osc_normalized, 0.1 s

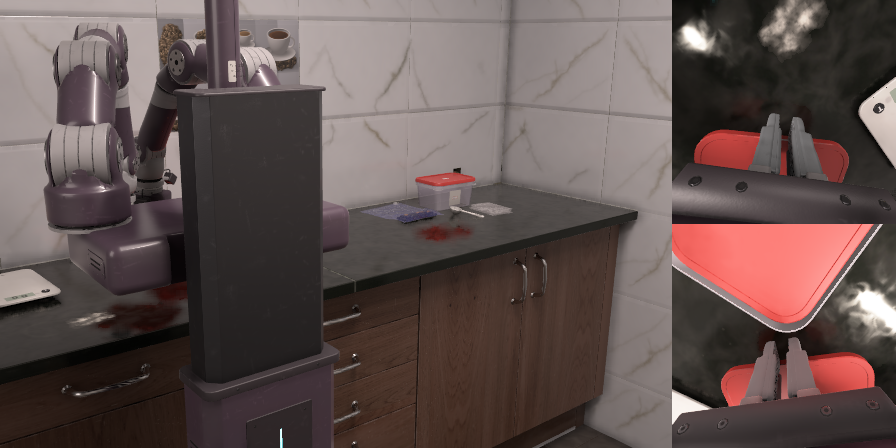R 532 -92 940, 12 1 -99, -73 -68 -9, 13. L 408 38 936, 1 13 -99, 73 68 10, 13. Base. Camera -1085 540 1411, 78 -57 -25, -59 -81 0

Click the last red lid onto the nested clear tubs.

[-0.008, -0.002, -0.098, 0.008, 0.005, 0.010, 0.72, -0.011, -0.003, -0.100, 0.000, 0.004, 0.005, 0.72, 0.000, 0.000, 0.000]
